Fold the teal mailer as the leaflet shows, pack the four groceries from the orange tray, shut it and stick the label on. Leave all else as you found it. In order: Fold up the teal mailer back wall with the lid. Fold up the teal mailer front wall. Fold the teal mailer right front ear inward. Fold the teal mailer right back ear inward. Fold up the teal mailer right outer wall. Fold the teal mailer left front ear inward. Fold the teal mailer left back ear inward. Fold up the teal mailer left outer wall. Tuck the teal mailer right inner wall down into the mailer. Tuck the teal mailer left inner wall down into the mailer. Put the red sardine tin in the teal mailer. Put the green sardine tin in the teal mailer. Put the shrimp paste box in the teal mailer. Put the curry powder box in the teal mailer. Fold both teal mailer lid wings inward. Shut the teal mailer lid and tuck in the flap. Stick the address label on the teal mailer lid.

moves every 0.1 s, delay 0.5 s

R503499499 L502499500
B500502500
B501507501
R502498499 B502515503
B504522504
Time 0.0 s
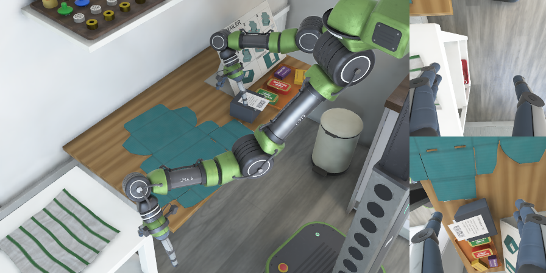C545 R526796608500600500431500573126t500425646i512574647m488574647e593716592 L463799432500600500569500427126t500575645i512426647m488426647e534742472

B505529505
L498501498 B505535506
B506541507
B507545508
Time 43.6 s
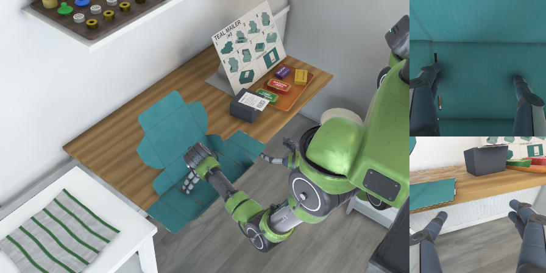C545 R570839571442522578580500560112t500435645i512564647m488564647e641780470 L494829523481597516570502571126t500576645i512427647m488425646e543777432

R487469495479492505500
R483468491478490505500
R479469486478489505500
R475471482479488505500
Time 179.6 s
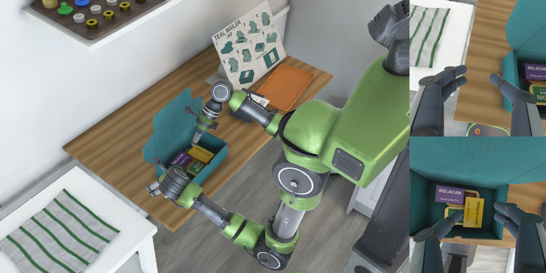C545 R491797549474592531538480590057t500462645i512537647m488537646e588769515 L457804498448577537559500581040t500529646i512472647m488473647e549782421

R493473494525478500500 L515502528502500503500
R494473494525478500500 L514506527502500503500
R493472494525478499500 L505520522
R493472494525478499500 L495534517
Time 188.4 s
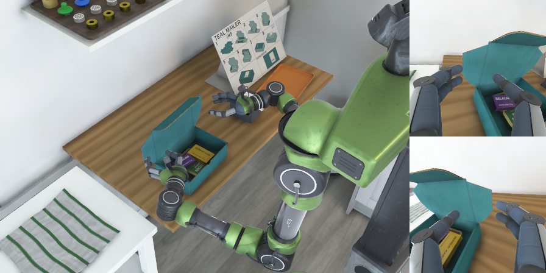C545 R508786578404519519521509597065t500458646i512540647m488541647e618779516 L459787511451519585586491551054t500536645i512465646m488465647e551783420

R460503523t500505500i500495500m500495500 L464502529
R460503521t500504499 L466503530
R468501508t500510498i500492499m500492499 L482501527
R478499494501502500500t500501500i500499500m500499500 L499500523499498500500
R490499485502510499500 L511499514498490501500
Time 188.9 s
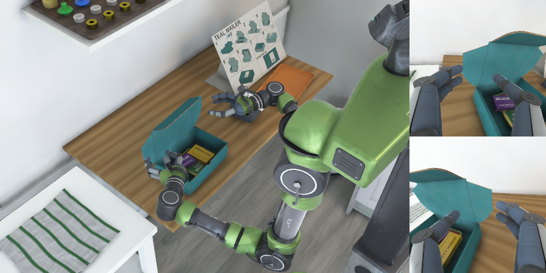C545 R506787579404519519521509597064t500459646i512540647m488540647e617779517 L458787511451519585586491551054t500536645i512465646m488465647e549783420

R498499484504520497500t500495501 L516499507496480503500
R504500484505528496500 L516499501495472504500
R505499485506532496500t500499500 L516499500495468504500
R505500485506532497500 L515500500495468504500
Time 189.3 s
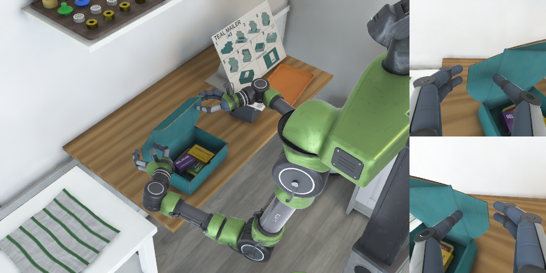C545 R493788586404519519521509597052t500466645i512534647m488535647e607773526 L446788522451519585586491551054t500536645i512465646m488465647e537781427

R503500485505531497500m500497499 L515500502495469504500
R502499485504527498500 L514500503496473504500
R500499485504523498500m500496499 L514498505497477504500m500503499
R499498483 L516497507
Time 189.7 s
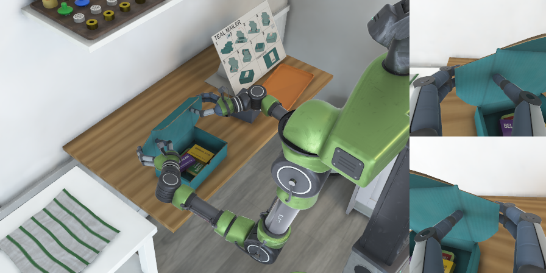C545 R490788582410521537539504592054t500464645i512534647m488537647e611777517 L450788525436521574575496566055t500536645i512465646m488464647e545782425

R498497479501502501500i500499499 L519496509501498501500t500502500m500504499
R498497476499493502500m500495499 L522497510502507500500t500501500
R498498476498488502500 L522498510502512499500
R498499478498486502500m500495500 L520498509502514498500m500504500
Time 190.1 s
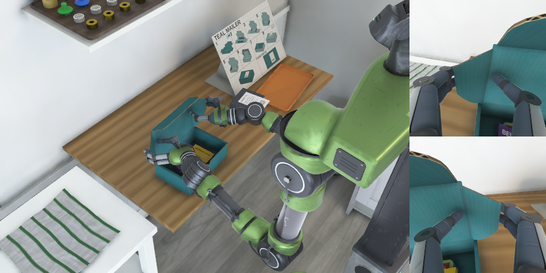C545 R492789578430522568569497573055t500464645i512535647m488537647e616780507 L454789525414522545547504588054t500535645i512465646m488463647e552783421

R498498482498486502500 L516498508502514498500m500505500
R497498484497486502500i500498500 L514499508503514498500i500502500
R497498486497486502500 L512499508503514499500
R496498487498487502500m500496500 L511499508503513499500m500504500
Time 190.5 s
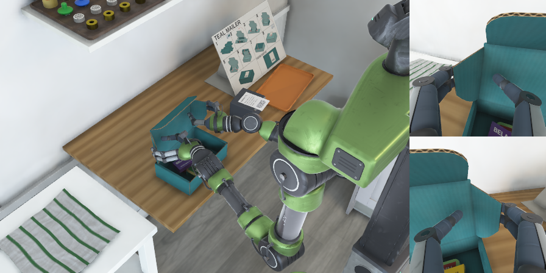C545 R491788572435520573574496567055t500464645i512536646m488536646e618781503 L459788527410521538540504592056t500536645i512464646m488464646e554783420

R495498488498487502500 L510498508502513499500
R495498490498489502500 L508498507502511499500i500502500
L505498504501507499500i500503500
hold
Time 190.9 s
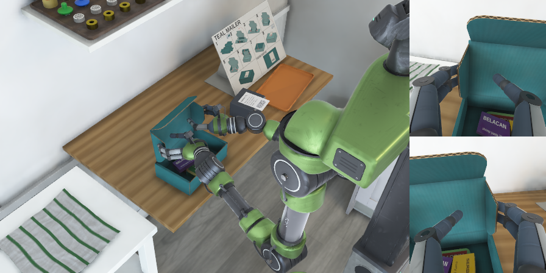C545 R490788565424521562563499578054t500464645i512536646m488535646e620781503 L466788531417521552554501584055t500536645i512464646m488465646e555783418

Ri500497501
hold
Rm500498500 Li500504500
R502498502500501499500t500504500i500499500 L498498498500499500500t500496500i500502500m500502500
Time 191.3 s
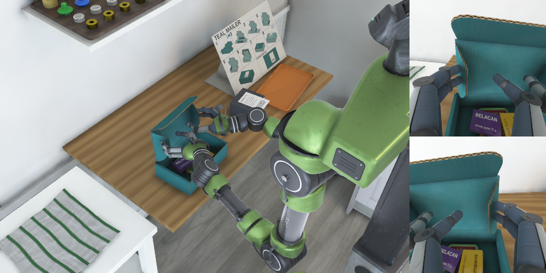C545 R488788561415521549550502586053t500464645i512536646m488534647e619781504 L469788534427521565566498575055t500536645i512464647m488466647e554783419

R506492520500504498500t500505500m500499500 L483492489499496500500t500495500i500501500m500501500
R511486537501506498500t500505500i500500499m500500499 L469486478498494500500t500495500i500500499m500499500
R514487539500503498500t500505500m500500499 L468487475498497499500t500495500
R514492530499497499500t500505500m500501500 L476492478500502499500t500495500i500499500
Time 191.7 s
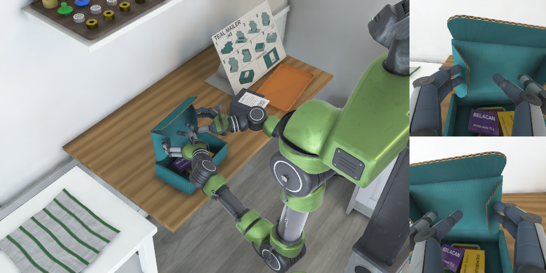C545 R488787560414520547548503588053t500464645i512535647m488534647e618781505 L469787534428521567568498573054t500536645i512464647m488466647e554783419

R511497521498491501500t500505500m500500501 L484497483501509498500t500495500
R509499516498488502500t500505500 L488499487502512498500t500495500
R506499511498490502500t500505500 L491499491502511499500t500495500
R503499506499493501500t500505500 Lt500495500
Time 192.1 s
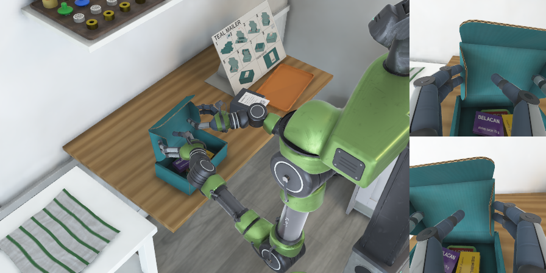C545 R490785565416522550551502586049t500468645i512535647m488534647e618781506 L465785531426522564565498576050t500532645i512465647m488466647e553783420

R502499502t500505500 L498499498501503500500t500495500
Rt500505500 Lt500495500
Rt500505500 Lt500495500
Rt500505500 Lt500495500
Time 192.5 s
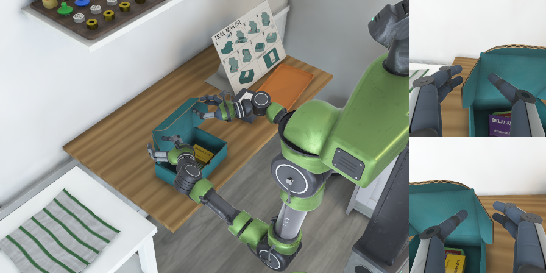C545 R493784574413522543545504589043t500474645i512535646m488534647e616780510 L457784525431523569570497571045t500527645i512464647m488466647e551783421

Rt500505500 L501499499t500495500
Rt500505500 Lt500495500
Rt500505500 Lt500495500
Rt500505500 Lt500495500
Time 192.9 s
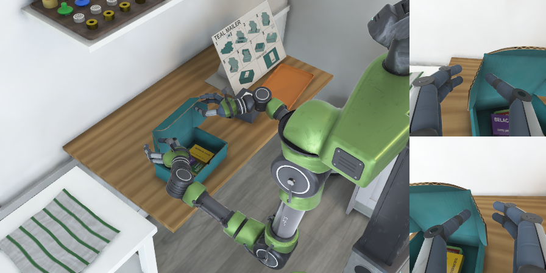C545 R494784576410522537539505592037t500480645i512535646m488534647e615779513 L456784524436522573574495567039t500521645i512464647m488466647e549782422

R502498499t500505500 L502499498t500495500
Rt500505500 Lt500495500
Rt500503500m500499500 Lt500495500
R501499499t500505498i500495500m500494499 Lt500497499i500503500m500503500
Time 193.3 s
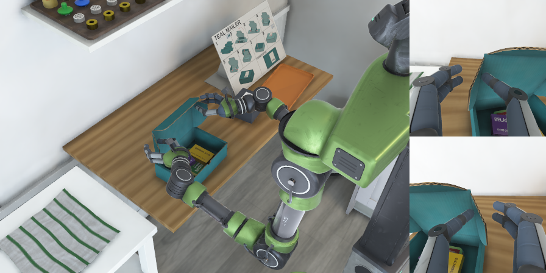C545 R494784576410522537539505592031t500486645i512535646m488534647e615779513 L456784524436522573574495567033t500515645i512464647m488466647e549782422

Rt500511494i500488498m500488497 Lt500492496i500509499m500509499
Rt500518490i500482497m500482496 L501499500t500486491i500515497m500515497
Rt500516490i500485496m500485496 Lt500483489i500516496m500516496
Rt500509495i500491498m500491498 Lt500489494i500510498m500510498
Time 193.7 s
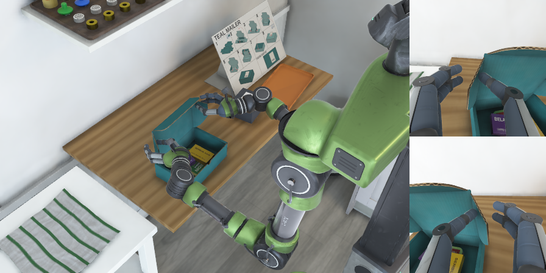C545 R494783576410522537539505592026t500491646i512535646m488534647e615779513 L456784524436522573574495567028t500509646i512464647m488466647e549782422

Rt500508497i500495499m500490498 Lt500494499i500506499m500507499
Lt500494499m500508498
Rt500510496i500495499m500489497 Lt500493497i500505499m500510497
Rt500512494i500493498m500487496 Lt500491496i500507499m500512497
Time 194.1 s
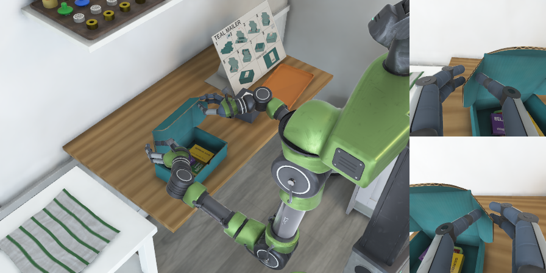C545 R494783576410522537539505592006t500501641i512525645m488523645e615779513 L456784524436522573574495567013t500502642i512471646m488473646e550782422

Rt500513493i500492498 Lt500490495i500508498
Rm500486496 Lt500489494m500513496
Ri500491498 Lt500488493i500509497m500514495
Ri500491497m500485495 Lt500487493
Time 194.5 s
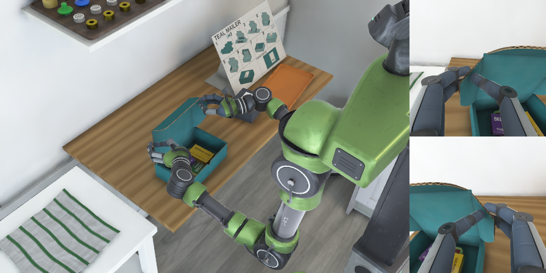C545 R494783576410522537539505592000t500504641i512519644m488521645e615779513 L456783524436522573575495566000t500495640i512480644m488478645e549782422

R499500496500503500500t500513492 L504500502500498500500
R494500486501508499500 L512500510499492500500
R491500478502512498500 L518500516498488501500
R490500478502513498500t500512493i500490496 L518500517497487501500i500511496m500515495
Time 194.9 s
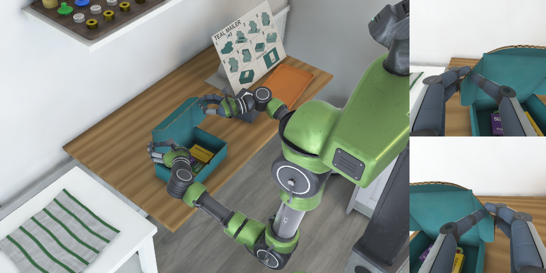C545 R494783576410522537539504592000t500505641i512519645m488521645e615779513 L456783524436522574575495566000t500495641i512480645m488478646e549782422

R492501482501511499500 L515500514498489501500
R494501485 L512501511
R500503485500503500500 L515503506m500513496
R509506483t500514492i500489497m500487497 L519505497
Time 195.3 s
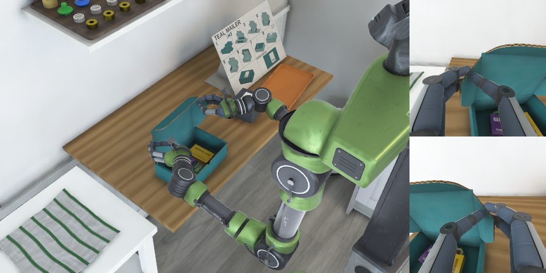C545 R493783575411522540542504591000t500505641i512519645m488521645e615779512 L457783525434522572573496569000t500493641i512480645m488478645e550783421

R517509481501500501500 L524509490501500501500
R522512480502499503500 L526512486502501503500
R523516481503499505500 L526515485503501505500
R521519482504499506500t500515489 L525519485504501505500
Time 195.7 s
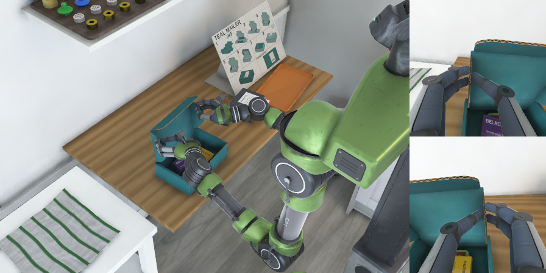C545 R490783569418523552554501584000t500505642i512520645m488520645e617781507 L462783529424523561563499578000t500494642i512479645m488479645e553783420

R520522483504499506500 L523521486505501506500t500486490m500512496
R519524484504499506500 L522524487505501506500
R518526485504499506500 L520526487504501506500
R517528487504499506500 L518528487504501506500
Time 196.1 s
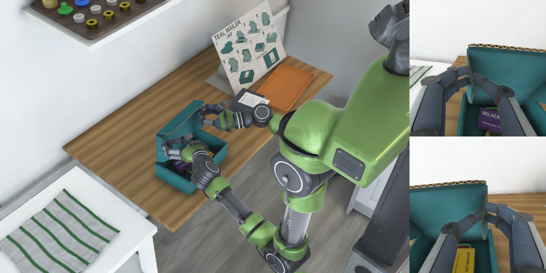C545 R495785564418521554555501584000t500504643i512520644m488520646e623782502 L468785527423521561562499579000t500495642i512479644m488479645e557783415

R517530490504499506500 L515530487504501505500
R515531492 L512532488503501504500
R512528494501500502500 L509528490
R508519496 L505519494
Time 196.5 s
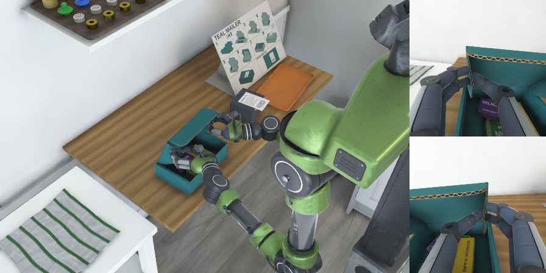C545 R502791558417511554555500584000t500505642i512521644m488519646e631783497 L475791522422511562562499578000t500495642i512478644m488480645e564782408

R504510498 L503510498500500500500
hold
hold
Rt500513491m500486494
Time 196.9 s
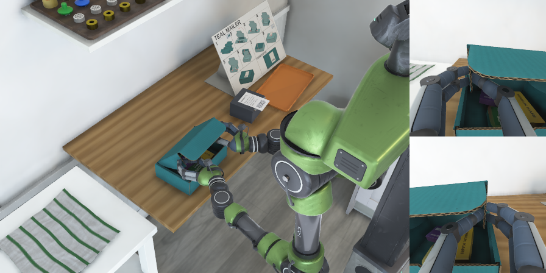C545 R508800555416502554554500584000t500505642i512521644m488520646e635783494 L481800517422503562562500578000t500495642i512478644m488480645e567781404

Lt500488492i500510499m500510497
Lt500495497i500504500m500504499
Lt500501500i500499500m500499500
Lt500502500i500499500m500498500
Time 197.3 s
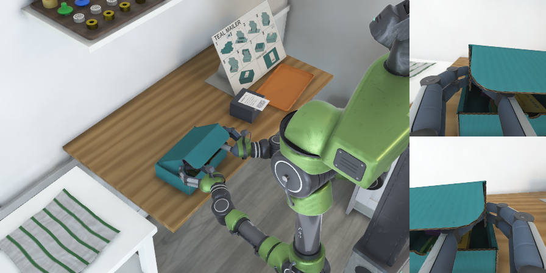C545 R510804555416501555555500584000t500506642i512521644m488520646e636783494 L482804516422501562562500578000t500494642i512479644m488480646e567781403

Lt500503500i500498500m500497500
Lt500503500i500498500
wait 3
Lm500500499
Ri500489498m500485494
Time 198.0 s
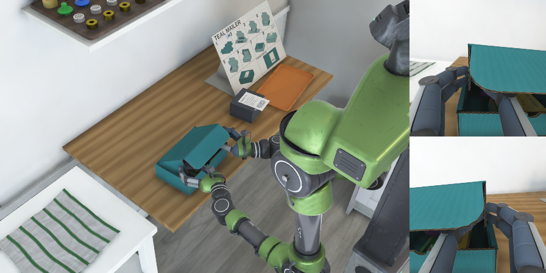C545 R510804555416501555555500584000t500505642i512521644m488520646e636783494 L482804516422501562562500578003t500496642i512476644m488477646e567781403

Li500501499
Lm500501500
hold
hold
L504500497t500514502i500492501m500494500
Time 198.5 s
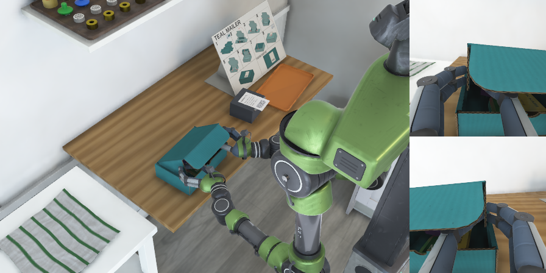C545 R510804555416501555555500584000t500505642i512521644m488520646e636783494 L482805516422502562562500578007t500499642i512474644m488475646e567781403

L508500494t500528503i500479502m500482500
L518500487t500534504i500469502m500470500
L528500480t500535502i500470501m500467499
L539501472t500533501i500476501m500476500
L544499467500501499500t500523499i500488500m500490500
L537487471498504496500i500498500m500501500
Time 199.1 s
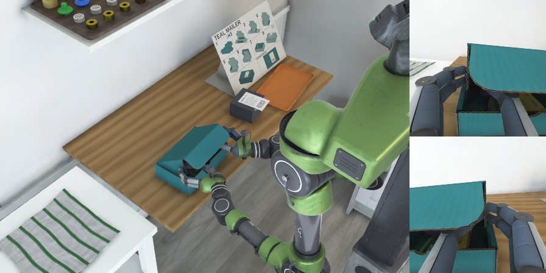C545 R510804555416501555555500584000t500506642i512521644m488520646e636783494 L482805516422502562562500578017t500505643i512471644m488472646e567781403

L526472478495507493500t500505499i500504500m500506500
L515460486493509490500t500502500i500506500m500507500
L504452494491512486500i500506500m500506500
L495448500489514483500i500507500
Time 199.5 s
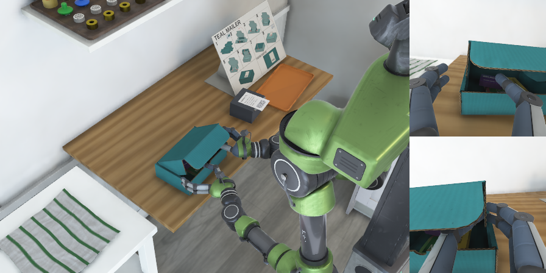C545 R510804555416501555555500584000t500506642i512521645m488520646e636783494 L492805509422502562562500578092t500546647i512436647m488438646e572778395

L483455509486516479500
L472468521483518477500
L462481533482519475500i500502500
L456488541482520475500
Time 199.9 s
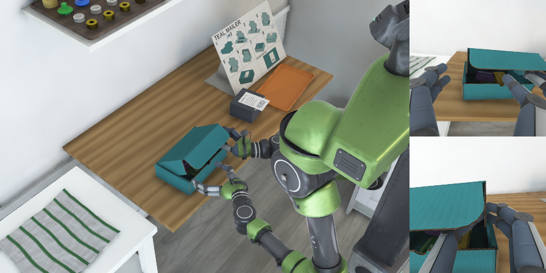C545 R510804555416501555555500584000t500506642i512521645m488520646e636783494 L501796502428512569569498572096t500555645i512439647m488443646e580773384

L455492545482521474500
L455493547482521474500
L459499549483521475500
R500501498500499500500 L464511551484520476500
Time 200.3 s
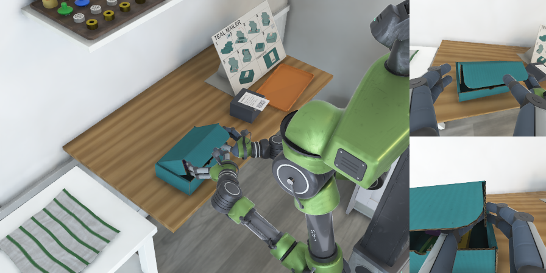C545 R510804555416501555555500584000t500505642i512521645m488520646e636783494 L496782507449538577581490558093t500555646i512445647m488446646e579777398

L471522551485518478500
L478528547488516482500
L483530543489513484500
L486533537491511487500
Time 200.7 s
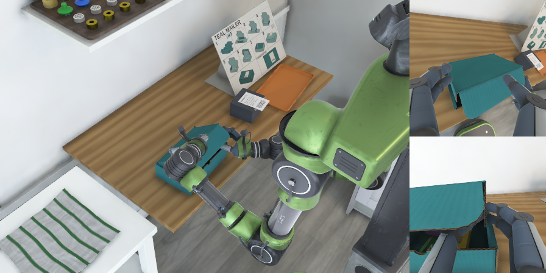C545 R510804555416501555555500584000t500506642i512521645m488520646e636783494 L481780523483564575587475541092t500555646i512446647m488446646e545782425

L490539530494508491500
R500500499 L494547524496505494500
L499545515497501499500
Ri500490498m500484493 L504531504495498506500
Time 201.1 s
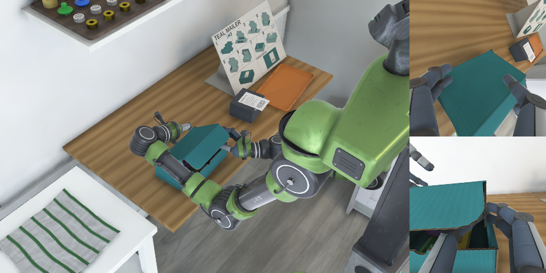C545 R510804555416501555555500584000t500506642i512521645m488520646e637783494 L472788540516576563586458528092t500555646i512446647m488446646e517770446

L506516497495497510500
L505506495
hold
hold
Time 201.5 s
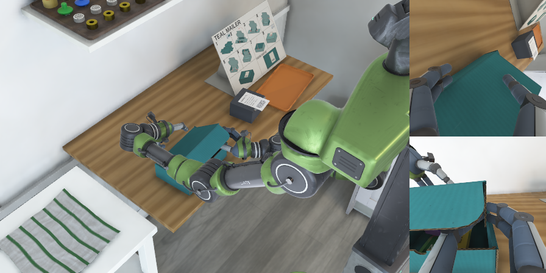C545 R510804555416501554554500584000t500506642i512521645m488520646e637783493 L468802551531577555584450523092t500555646i512446647m488446646e503755460

L501500499
hold
Rt500511493i500492499m500487495
Rt500504498i500497500m500495499 L501500499500500501500
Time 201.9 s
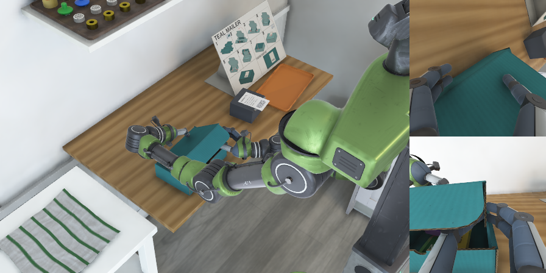C545 R510804555416501554554500584000t500506642i512521645m488520646e637783494 L469808550523582552587459527092t500555646i512446647m488446646e506757460

Rt500499500i500501500m500501500 L502500498499500502500
Rt500498500i500502500m500502500 L502501498499499502500
Rt500497500i500503500m500503500 L502500498
Rt500496500i500503500m500503500
Rt500497500 L502501499
hold
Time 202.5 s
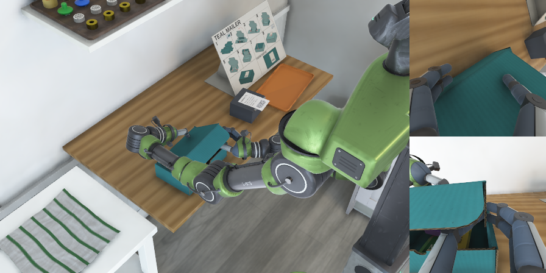C545 R510804555416501554554500584000t500505642i512521645m488520646e637783494 L469808550522582552587459528092t500555646i512446647m488446646e506757460

Rm500500499
hold
hold
R504499497t500483502i500508501m500507500
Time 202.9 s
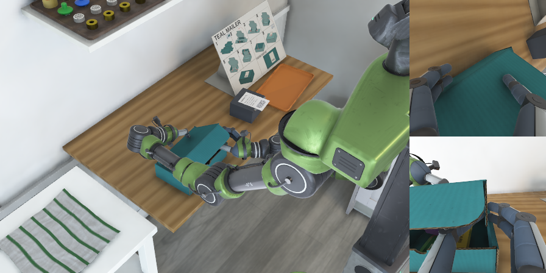C545 R509805554416502554554500584005t500502642i512525645m488524647e637783494 L469808550520583552587461529092t500555646i512446647m488446646e508759459

R508500494t500474503i500517501m500518500
R518500486t500462503i500525501m500528499
R528500480t500465502i500529500m500528500
R540501472t500464500i500527500m500526500
R547501466500500500500t500470500i500526499m500519501
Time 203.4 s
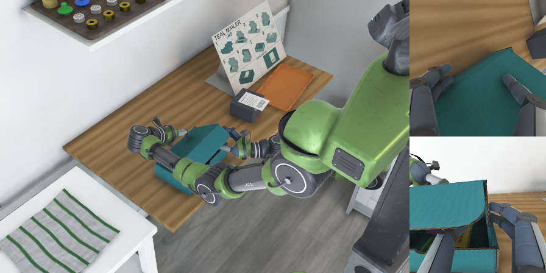C545 R509805554416502554554500584008t500501642i512526645m488526646e637783494 L469809550521583552587460529092t500555646i512446647m488446646e508759459

R549495461498501497500i500515500m500513500 Lt500499500
R544487459497501493500i500506500m500504500
R524479467494502489500i500497500m500498499
R503475479493503486500i500494500m500494500
